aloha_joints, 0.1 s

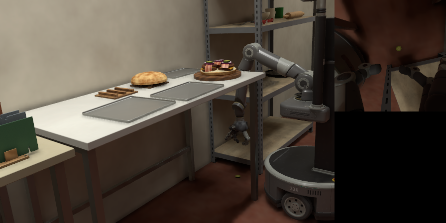R joints -4 57 -1 113 4 13 10, 509 21 294, -2 1 -100, 95 -31 -2, 42, tips 0 -34 158, 30 125 156, 0 31 160, -30 125 157. Torso joints 388. Base. Camera -726 2083 1252, 66 -70 -28, -74 -66 -8
[-0.062, 0.999, -0.021, 1.968, 0.077, 0.225, 0.174, 0.27, 0.000, -0.034, 0.158, 0.030, 0.125, 0.156, 0.000, 0.031, 0.160, -0.030, 0.125, 0.157, 0.388, 0.000, 0.000, 0.000]

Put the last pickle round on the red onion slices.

[-0.042, 1.085, -0.014, 1.896, 0.052, 0.209, 0.140, 0.28, 0.000, -0.034, 0.158, 0.030, 0.126, 0.156, 0.000, 0.031, 0.160, -0.030, 0.124, 0.157, 0.388, 0.000, 0.000, 0.000]
